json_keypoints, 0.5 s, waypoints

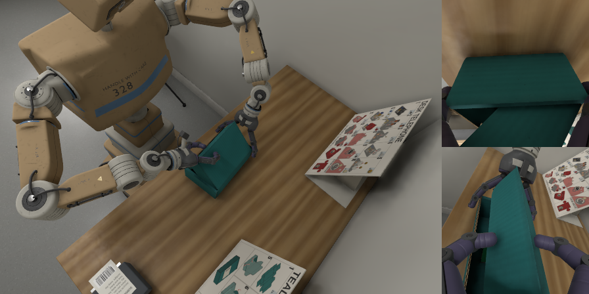R 467 -32 985, 32 83 -45, 91 -13 40, 43, tips 0 -30 130, 0 29 131. L 495 89 890, 0 -47 -88, 100 -3 1, 126, tips 0 89 136, 0 -86 138. Base. Camera 673 -370 1755, -21 42 -88, 80 59 8
{"right": {"points": [428.4, -132.0, 1039.7, 438.3, -28.2, 972.5, 495.5, -36.4, 997.9], "thumb": [0.0, -30.2, 130.4], "index": [0.0, 29.5, 130.5]}, "left": {"points": [494.8, 145.4, 996.0, 567.8, 87.4, 890.9, 421.8, 91.1, 889.0], "thumb": [0.0, 89.1, 136.4], "index": [0.0, -86.3, 138.2]}, "base": [0.0, 0.0, 0.000]}

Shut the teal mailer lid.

{"right": {"points": [402.1, -129.8, 990.5, 431.6, -28.8, 927.7, 471.6, -34.6, 957.0], "thumb": [0.0, -26.1, 129.4], "index": [0.0, 19.7, 127.7]}, "left": {"points": [494.8, 145.6, 989.8, 566.6, 87.4, 884.0, 420.5, 91.3, 883.6], "thumb": [0.0, 83.4, 140.3], "index": [0.0, -77.5, 143.4]}}
